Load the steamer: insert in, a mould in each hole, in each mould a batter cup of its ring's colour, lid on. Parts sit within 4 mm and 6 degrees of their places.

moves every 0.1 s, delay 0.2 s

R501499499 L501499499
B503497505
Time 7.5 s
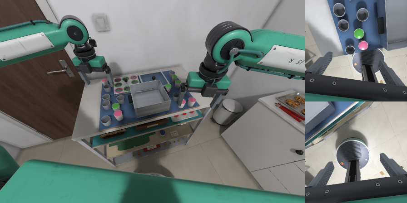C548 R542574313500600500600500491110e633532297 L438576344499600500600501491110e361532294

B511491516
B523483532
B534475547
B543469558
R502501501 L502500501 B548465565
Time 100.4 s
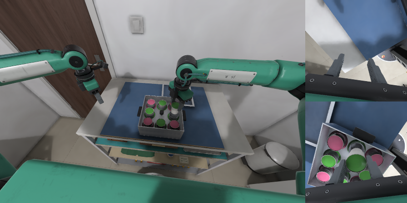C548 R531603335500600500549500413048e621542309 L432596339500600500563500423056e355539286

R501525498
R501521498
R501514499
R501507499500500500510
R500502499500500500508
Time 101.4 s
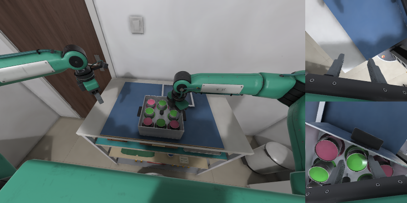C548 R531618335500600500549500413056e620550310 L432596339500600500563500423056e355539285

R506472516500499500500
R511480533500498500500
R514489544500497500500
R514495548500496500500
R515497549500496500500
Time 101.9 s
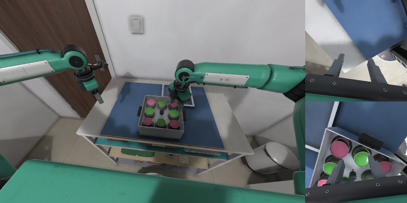C548 R533608342500600500550500413056e621545310 L432595339500600500563500423056e355539286

R515498549501496500500
R515500549501496500500
R514503548501496500500e482503511
R514508548501497500500
R514513547501497500500
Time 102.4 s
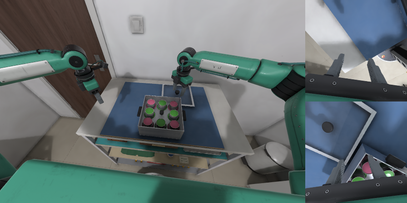C548 R540606369500600499556499417056e615547313 L432595339500600500563500423056e355539285

R513521540501496500500
R510526531501496500500
R506527519501497500500
R503522508501498500500
R502513502
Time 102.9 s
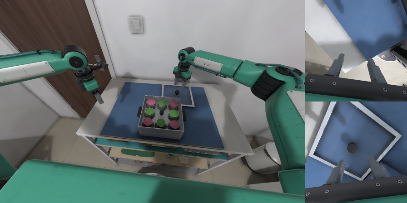C548 R546615392500600499562499421056e604552318 L432596338500600500563500423056e355539285

R501504499501499500500
hold
hold
R501511499
R501521499
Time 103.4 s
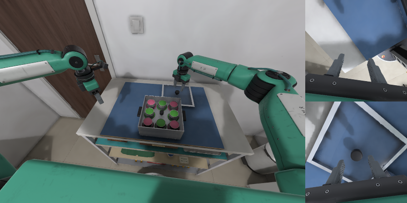C548 R546621394500600500564500423056e603556319 L432596338500600500563500423056e355539285

R501525499
R502522499
R501516499
R501509499
hold
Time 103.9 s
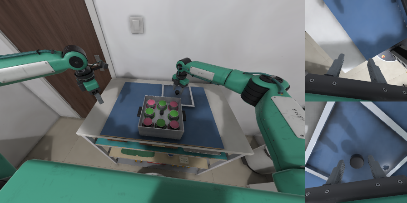C548 R546632394500600500564500423056e602562319 L432596338500600500563500423056e355539285

hold
R501499499500500500460
R501499499500500500460
R500499498500500500460
R500499499500500500490
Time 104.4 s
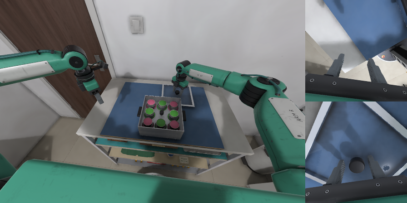C548 R547634394500600500564500423034e602562319 L432596338500600500563500423056e355539285

R500497499500500500490
R500487499500500500490
R500474498
R501459498
R501449498
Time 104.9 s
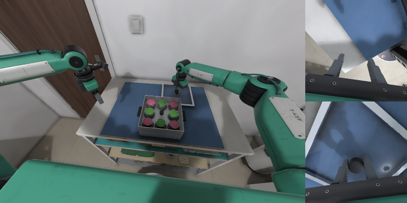C548 R546629394500600500564499423033e602560319 L432596338500600500563500423056e355539285

R501444499
R499446497
R493457486
R486469473e507481495
R480483462
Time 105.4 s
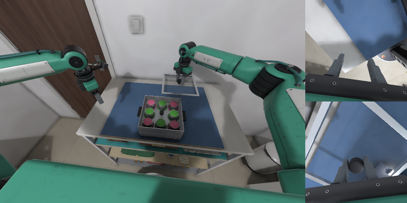C548 R546606393501600500564500423033e603550319 L432596338500600500563500423056e355539285

R476492455
R473498452
R473499453
R473499453
R473499453
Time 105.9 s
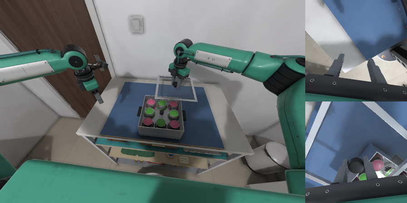C548 R534600372500600500563500423033e609543316 L432595338500600500563500423056e355539285

R473499452500501500500
R474501453
R475503456e492499504
R477505460e490500505
R483508469e492500504
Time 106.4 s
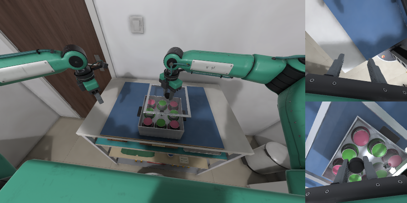C548 R520601348500600500563500422033e609542316 L432595338500600500563500423056e355539285

R489510479
R495506490
R499501496
hold
hold
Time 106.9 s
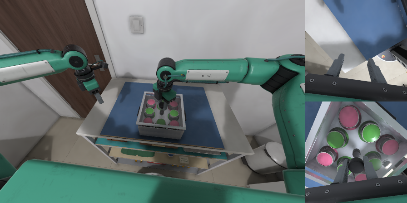C548 R513605336500600500563500422033e605542317 L432595338500600500563500423056e355539285

R501498499
hold
R502498499
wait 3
R501502498500499500500
R501505498
R502507499
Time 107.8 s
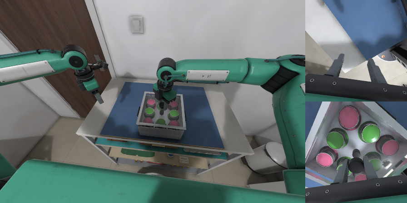C548 R513605336500600500563500422033e605542317 L432595338500600500563500423056e355539285

R501507499
R501507499
R501506498
R501503498
R501501499500500500517
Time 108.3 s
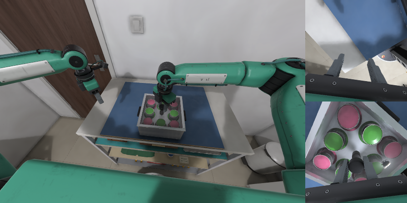C548 R514610336500600500563500423033e605545318 L432595338500600500564500423056e355539285

R501500499
hold
hold
R501497499
R501485499
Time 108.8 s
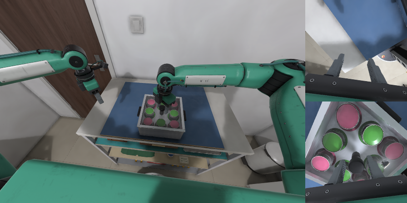C548 R514611336500600500563500423050e605546318 L432595339500600500564500423056e355539285

R501470499
R503460498
R508456496
R519459493
R530465491500499500500
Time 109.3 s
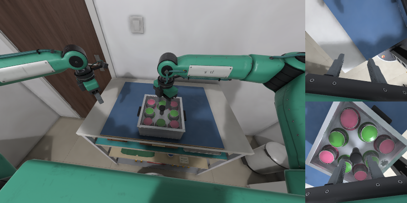C548 R515596336500600500563500423050e607538316 L432595338500600500563500423056e355539285

R540475488e534490478
R544485486500500500500e538493474
R544492486
R541496488500500500500
R533498490
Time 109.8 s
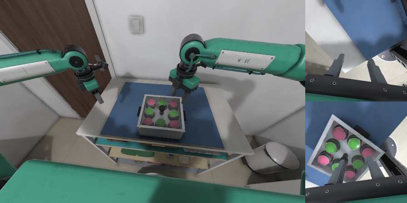C548 R532584331500600500564500423050e621533307 L432596339500600500563500423056e355539286

R524500492
R513500495
hold
R501499499
hold
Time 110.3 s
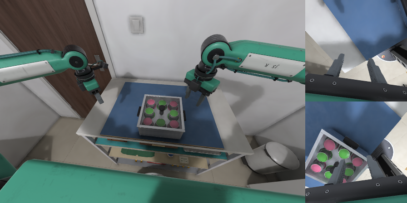C548 R545584328500600500564500423050e634535297 L432596339500600500563500423056e354539286

hold
hold
hold
hold
hold
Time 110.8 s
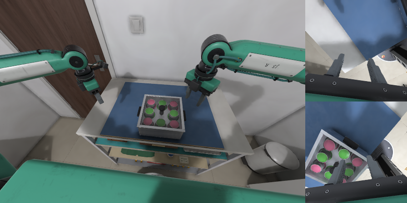C548 R545584328500600500564500423050e634535297 L432596339500600500563500423056e355539286

hold
hold
hold
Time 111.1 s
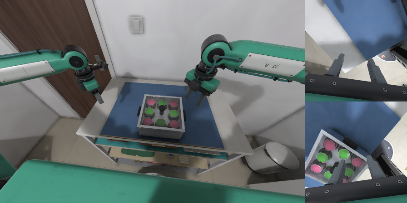C548 R545584328500600500564500423050e634535297 L432596339500600500563500423056e355539286

hold
hold
hold
hold
hold
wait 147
done
